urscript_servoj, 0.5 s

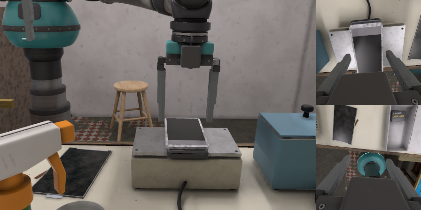R joints 97 4 -79 80 -85 103 -102, 394 77 269, 0 0 -100, 0 -100 0, 80. L joints 71 56 -63 60 76 -94 0, 467 429 129, 0 -1 -100, -1 -100 1, 80. Torso joints 197. Camera 989 369 323, -95 1 -32, 1 100 1
servoj([1.6925, 0.0702, -1.3717, 1.4027, -1.4839, 1.7949, -1.7861]) # right
rq_move(0) # right
servoj([1.2325, 0.9795, -1.0931, 1.0444, 1.3215, -1.6381, 0.0042]) # left
rq_move(0) # left
set_torso([0.197])

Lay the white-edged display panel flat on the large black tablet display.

servoj([1.6924, 0.0702, -1.3714, 1.4018, -1.4835, 1.7951, -1.7868]) # right
servoj([1.1861, 0.9932, -1.0928, 1.0752, 1.3160, -1.5918, 0.0116]) # left
